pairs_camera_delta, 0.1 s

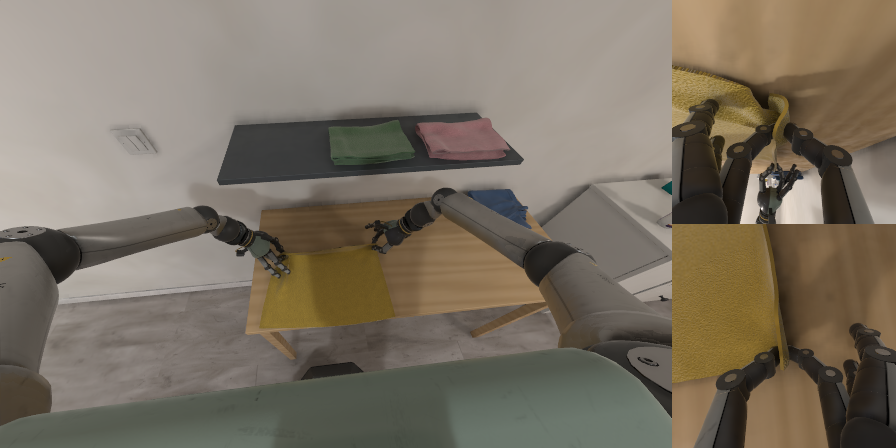R 149 81 860, -52 47 72, -4 -85 53, 0, tips 0 -8 145, 23 78 145, 0 7 148, -23 78 145. L -201 110 832, 53 41 74, -15 -82 56, 0, tips 0 7 144, 23 -78 145, 0 -6 148, -23 -78 145. Base. Head -6 52. Camera 765, 0 -61 -79

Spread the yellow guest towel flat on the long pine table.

R: position x=-1 y=-7 z=+12 rotation rx=+0.9 ry=+0.7 rz=+0.1 thumb thumb_x=+0 thumb_y=+27 thumb_z=-16 index index_x=+0 index_y=+0 index_z=+0 middle middle_x=+0 middle_y=-41 middle_z=-29 ring ring_x=+0 ring_y=+0 ring_z=+0 | L: position x=-2 y=-8 z=+11 rotation rx=+0.2 ry=-0.1 rz=+0.0 thumb thumb_x=+0 thumb_y=-25 thumb_z=-14 index index_x=+0 index_y=+0 index_z=+0 middle middle_x=+0 middle_y=+41 middle_z=-30 ring ring_x=+0 ring_y=+0 ring_z=+0 | base forward=+0 left=+0 turn_left=+0.0 | head pan=+0.1 tilt=-0.1
